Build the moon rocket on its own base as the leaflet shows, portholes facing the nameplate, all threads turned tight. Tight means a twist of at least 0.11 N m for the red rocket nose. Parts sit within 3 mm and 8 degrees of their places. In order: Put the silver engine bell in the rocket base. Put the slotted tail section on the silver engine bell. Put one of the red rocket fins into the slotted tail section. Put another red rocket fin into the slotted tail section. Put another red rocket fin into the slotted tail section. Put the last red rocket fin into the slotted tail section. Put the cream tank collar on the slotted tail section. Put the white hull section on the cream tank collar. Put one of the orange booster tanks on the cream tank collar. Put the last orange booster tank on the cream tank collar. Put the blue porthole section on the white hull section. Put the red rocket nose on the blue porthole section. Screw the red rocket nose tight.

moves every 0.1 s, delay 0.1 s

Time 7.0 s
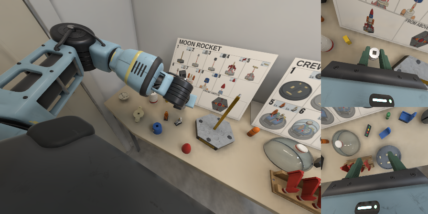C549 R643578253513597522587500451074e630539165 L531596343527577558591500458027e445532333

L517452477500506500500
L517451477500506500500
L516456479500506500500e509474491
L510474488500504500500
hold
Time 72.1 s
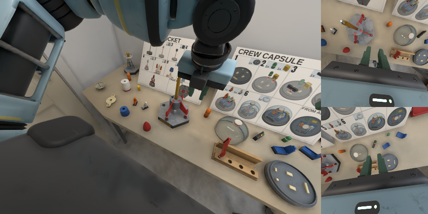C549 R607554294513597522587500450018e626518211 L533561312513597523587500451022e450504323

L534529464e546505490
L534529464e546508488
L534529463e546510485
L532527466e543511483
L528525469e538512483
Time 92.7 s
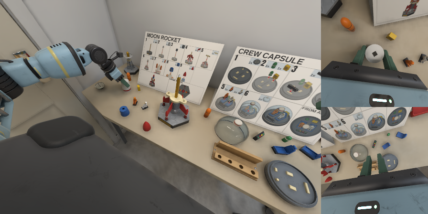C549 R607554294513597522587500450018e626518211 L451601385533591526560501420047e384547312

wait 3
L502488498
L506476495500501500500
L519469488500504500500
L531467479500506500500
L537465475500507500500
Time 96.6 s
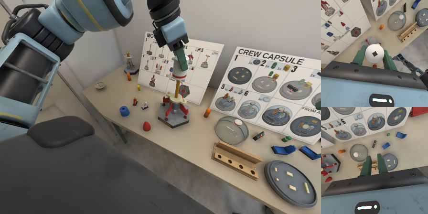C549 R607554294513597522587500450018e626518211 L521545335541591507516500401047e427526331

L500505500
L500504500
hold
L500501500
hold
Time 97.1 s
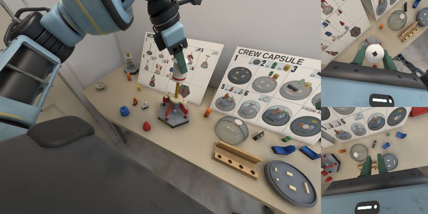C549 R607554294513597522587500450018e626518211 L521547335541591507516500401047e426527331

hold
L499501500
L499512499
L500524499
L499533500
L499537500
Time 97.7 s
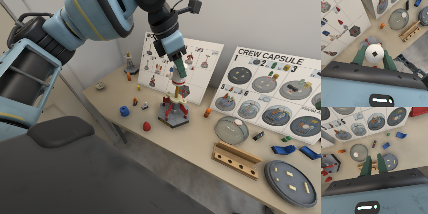C549 R607554294513597522587500450018e626518211 L521553335541591507516501401047e425530331

L499535499
L499529499
L500520499500501500500
L500512499
L499505500
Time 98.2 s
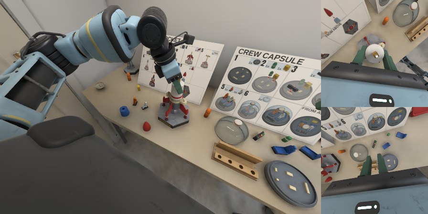C549 R607554294513597522587500450018e626518211 L521569335542591507516501401047e423538332

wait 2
L500501499
L500503499
L500505499
hold
L500500500500500500500
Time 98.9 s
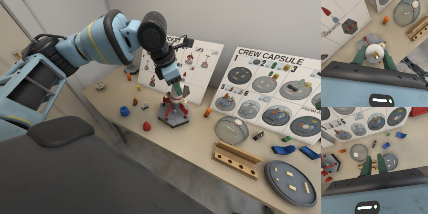C549 R607554294513597523587500450018e626518211 L521571335542590507515501401047e423539332

hold
hold
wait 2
L500500500500500500519
hold
hold
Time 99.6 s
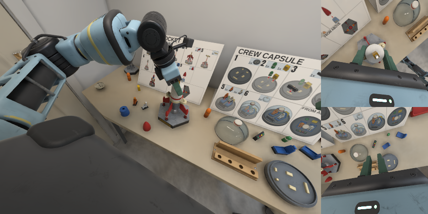C549 R607554294513597522587500450018e626518211 L521571335542590507515501401048e423539332

hold
L500496500
L499483500
L496469502
L490456506500498501500
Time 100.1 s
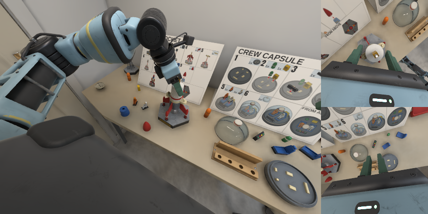C549 R607554294513597522587500450018e626518211 L521567335542590507515501401066e423538332

L482454514500494501478
L472468526500489502500e485484494
L463489536499485503500e479492493
L460507541499484503500e475504493
L461520541499484503500e475510493
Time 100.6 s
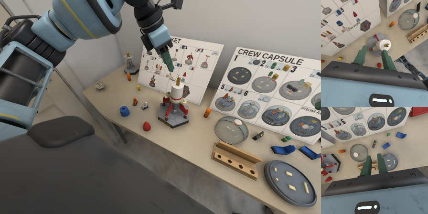C549 R607554294513597523587500450018e626518211 L508550346538592513530501405044e417530329

L461525540499484503500
L462526539499485502500
L463528539499485502500
L463528540498484503500
L463527539498484503500e489507495
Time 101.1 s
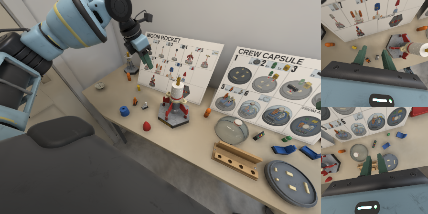C549 R607554294513597523587500450018e626518211 L489561366530593520554500416044e405536326

L462527539499484502500e491505496
L462527539499484502500
L463527538498485502500
L463527538498485502500
L463527538498484502500
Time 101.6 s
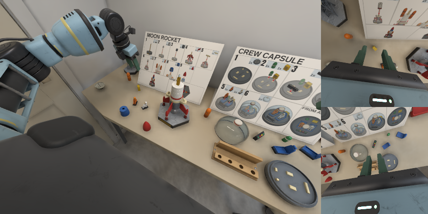C549 R607554294513597523587500450018e626518211 L467578390519595523579500438044e402540324

L466525536499485501500
L471522531499488501500e512503506
L480520522499492501500
L491515513500495501500
L497508506
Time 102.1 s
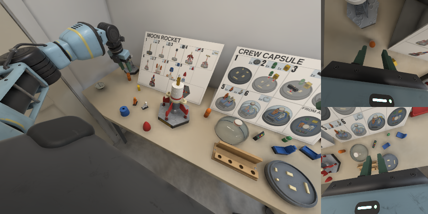C549 R607554294513597523587500450018e626518211 L450591407511597523591499459044e407544327

hold
hold
hold
hold
L501513500
L502525501
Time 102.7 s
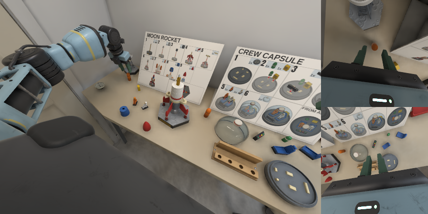C549 R607554294513597522587500450018e626518211 L449593409510597523592500461044e408545327

L503527503
L502522504
L501513502
hold
L501499500501500499500
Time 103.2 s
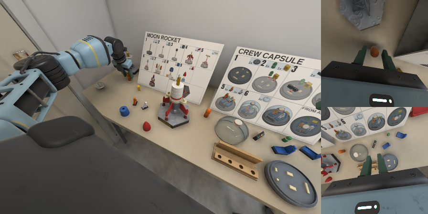C549 R607554294513597522587500450018e626518211 L450605410510597523592500461044e410549328

hold
L500500500500500500500
L500500500500500500471
L500500500
hold
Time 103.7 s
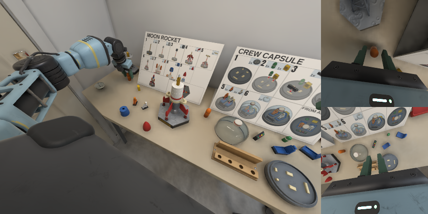C549 R607554294513597522587500450018e626518211 L450605410510596524592500461036e410550328

hold
hold
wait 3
L503489497500503500500
L509478491500507500500
L522475478500517500500
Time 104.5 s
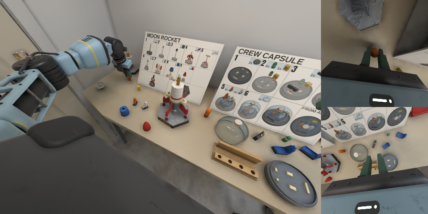C549 R607554294513597522587500450018e626518211 L450603410511597524591500459020e409549328

L533479465499527500500e488490495
L539479459499532500500
L539479457499534500500
L540480456499534500500
L540480456499534500500
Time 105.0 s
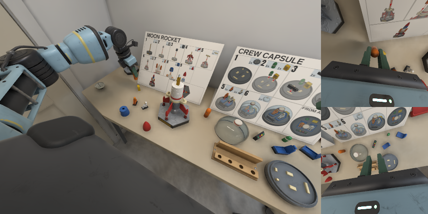C549 R607554294513597522587500450018e626518211 L467590392520597516561501421020e404545326

L540479457499534500500
L540479457499534500500e514491506
L540479456499534499500
L539479456499534499500
L538479456499534500500
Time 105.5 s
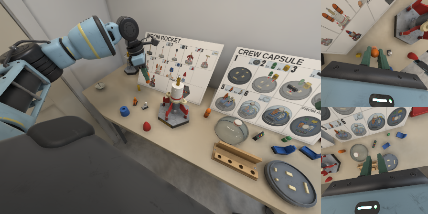C549 R607554294513597522587500450018e626518211 L487580370526597502508500400020e410542328

L537479458500533500500e529492509
L534481462500530500500e528489507
L529485466499525500500
L523495474499517500500
L516505483499509500500
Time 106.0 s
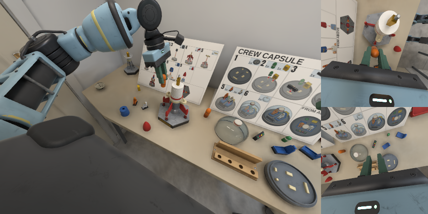C549 R607554294513597523587500450018e626518211 L508569346522597486445500416020e424537332

L509505492500504500500
hold
hold
hold
hold
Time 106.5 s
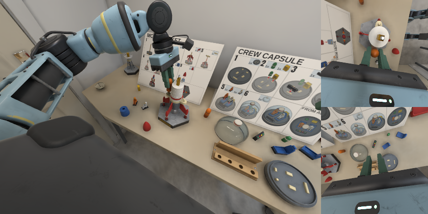C549 R607554294513597522587500450018e626518211 L512570341520597484438500421020e429538333

L500502500
L499504499
L499505499
L500505499
L500506500
L500506500
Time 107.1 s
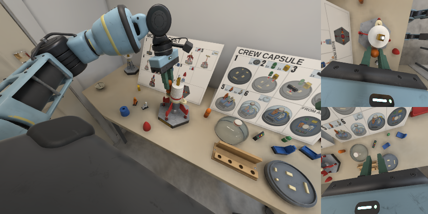C549 R607554294513597523587500450018e626518211 L512572341520597484438500421020e428539333

L500506500
L500505500
L500504500
L500503500
hold
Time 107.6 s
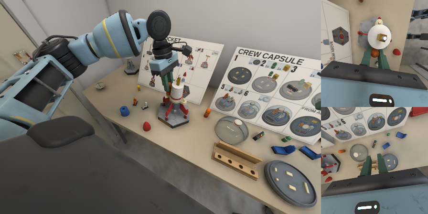C549 R607554294513597523587500450018e626518211 L512574341520597484438500421020e428540333

hold
L500500500500500500500
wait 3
L500500500500500500515
hold
hold
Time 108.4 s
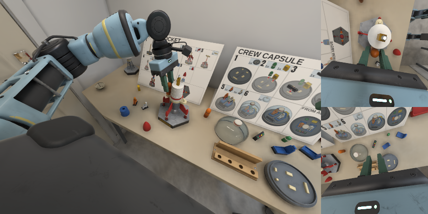C549 R607554294513597522587500450018e626518211 L512574341521597484438500421034e428540333

hold
R499501501500500500526 L500498500
R492507506500498500500 L498488501500499500500
R483514513500495500500 L496477502500496500533
R473522520500492500500 L488475504500486500500
R466528525500490500500 L481480505500475500500
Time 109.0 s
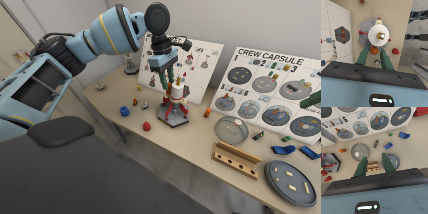C549 R603557297512597523589500453044e625519215 L511569341521597485441500420040e427538333

R463530527500489500500 L477494504500467500500e472493493
R462530528500489500500 L476506503499464500500
R462531528500489500500e484509532 L476511503499464500500
R462532528501489500500e482510532 L476512503500464500500
R462531528501489500500 L475511503500463500500
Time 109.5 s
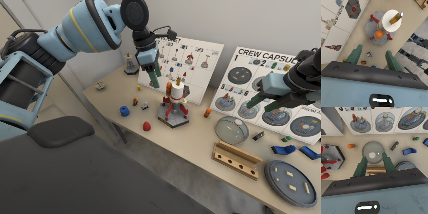C549 R584574312507597524596500472044e619524232 L499567343526597499496500400068e412536329

R462531528500489500500 L475511503500463500500
R465529526500490500500 L475512502500464500500
R469527523501491500500 L475511502500464500500
R479522516501494500500 L476510502500466500500
R489518510501497500500 L479510502499470500500e486498492
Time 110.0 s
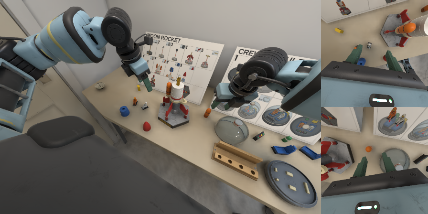C549 R564590326502597525600500492044e606533249 L485573345521596516562500421068e400539323

R495510505 L484508501499476500500e490497494
L488504501500483500500e494501496
L494502500500492501500
L498501500500498500500
L500501500500500500500
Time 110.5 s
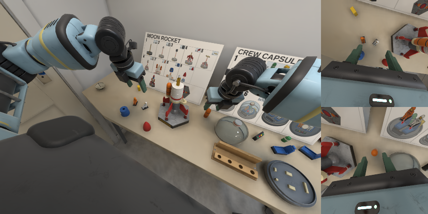C549 R561595329502597526600500494044e604536252 L477577346513596523587499451068e395539321

hold
hold
hold
R501512503
R501525506
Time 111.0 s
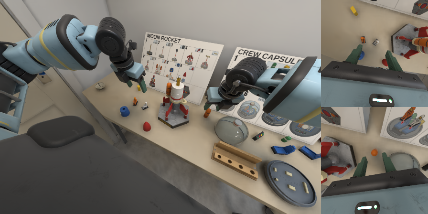C549 R561596329502596526600500494044e604536252 L477577346513597523587500451068e395539321

R501528506499499500500
R500522505
R500512503
hold
R500500500
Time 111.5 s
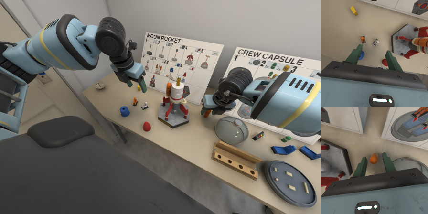C549 R561607332501597525600500495044e602542254 L477577346513597523587500451068e395539320

R500500500500500500471
hold
hold
hold
hold
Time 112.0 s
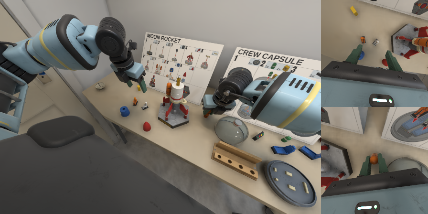C549 R561607332501597525600500495020e602542254 L477577346513597523587500451068e395539321

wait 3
R499485500
R496469499500498500500
R485457497500491500500
R472453495500484500500
R460454493500478500500
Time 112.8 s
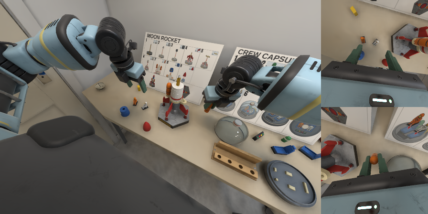C549 R557593331499597526600500505020e601537254 L477577346513597523587500451068e395539321

R454458492500474500500
R455462492500474500500e481481509
R459467494499477500500e479482509
R468481499499484500500
R478495504500490500500
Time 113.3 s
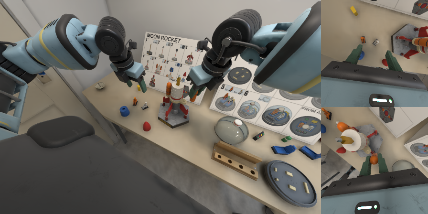C549 R533571328488597522588500547020e592525258 L477577346513597523587500451068e395539321

R489502504
hold
hold
hold
hold
hold
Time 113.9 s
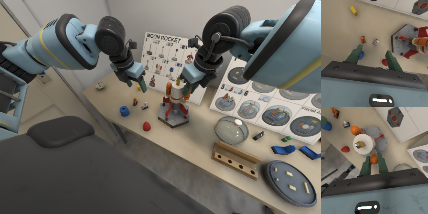C549 R529571329487597522585500552020e588525260 L477577346513597523587500451068e395539320

R499502501
R497503501500499500500
R496504501
R497505501
R499505501
R500505500
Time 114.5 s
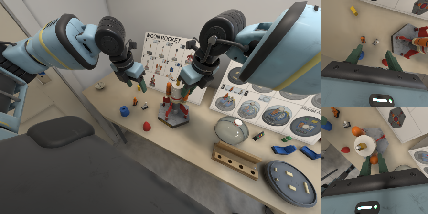C549 R528573329487597521585500553020e587526261 L477577346513597523587500451068e395539320

R500506500
R501506500
R501505500
R500505500
hold
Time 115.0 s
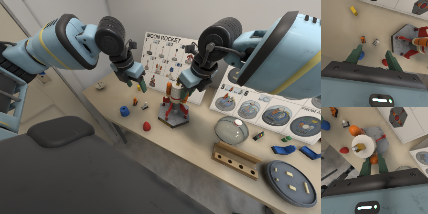C549 R528576329487597521585500553020e588528261 L477577346513597523587500451068e395539320

hold
R500500500500500500500
hold
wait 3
R500500500500500500515
hold
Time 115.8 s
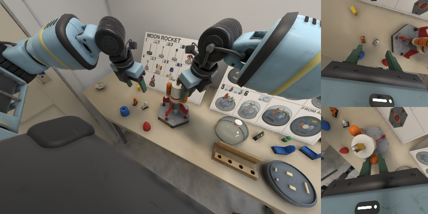C549 R528576329486597522585500553021e588528261 L477577346513597523587500451068e395539320

hold
hold
R502494497500501500500 L496504498499503501500
R505483493499502500500 L488512495496507502500
R511483480498509499500 L479521492493512504500
